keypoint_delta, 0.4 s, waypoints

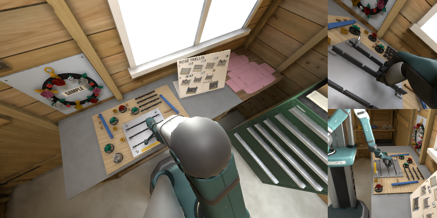R -96 727 233, -13 99 3, -43 -8 90, 0, tips 14 39 124, 22 52 126, 7 53 125. Base. Head 63 63. Camera 1585, 0 89 46, 100 0 0

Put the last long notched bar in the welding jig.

R497508498501500501501500501t506525489i498485494m499490495 B500500500
